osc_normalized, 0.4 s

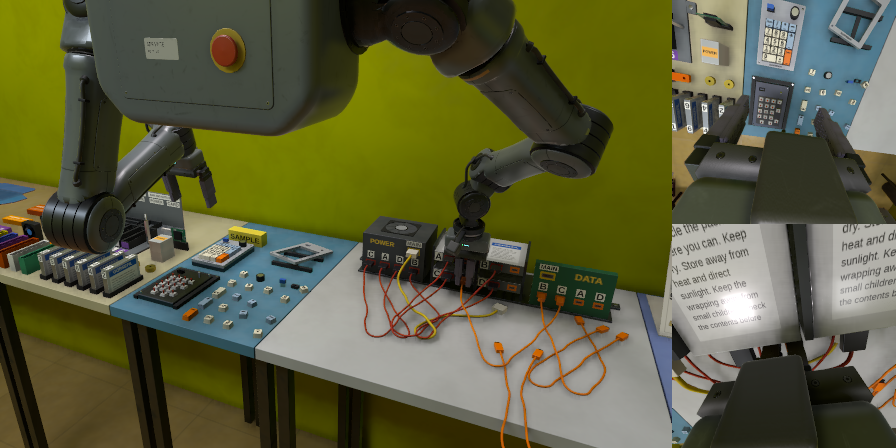R 498 -267 48, 13 0 -99, 0 -100 0, 13. L 301 350 222, 25 0 -97, 0 -100 0, 94. Base. Camera -578 -399 593, 85 37 -36, 40 -92 1

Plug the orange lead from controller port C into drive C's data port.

[-0.106, 0.001, -0.031, 0.000, 0.035, 0.001, 0.99, 0.000, 0.000, 0.000, 0.000, 0.000, 0.000, -1.00, 0.006, 0.000, 0.002]
